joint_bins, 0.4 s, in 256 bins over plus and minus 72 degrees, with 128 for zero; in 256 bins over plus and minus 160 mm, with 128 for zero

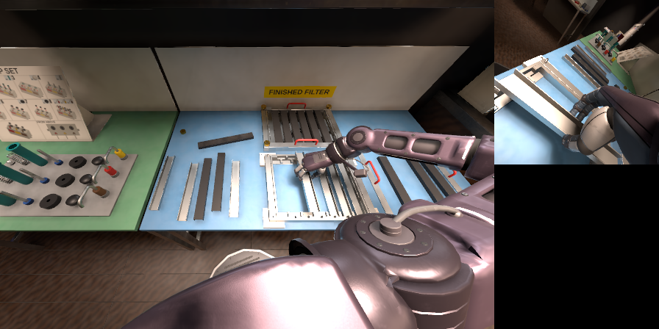R joints 49 96 -79 115 122 -42 -75, 314 -320 74, 0 0 -100, 34 94 0, 27, tips 12 19 104, 21 59 105, 5 59 105, -8 35 48, -18 34 44. Torso joints 666. Base. Head -20 56. Camera 117 -28 575, 53 -19 -83, -34 -94 0

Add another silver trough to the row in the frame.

125 128 121 115 142 127 104 40 128 128 128 128 128 128 128 128 128 128 128 128 128 128 128 128 128 128 128 128 128
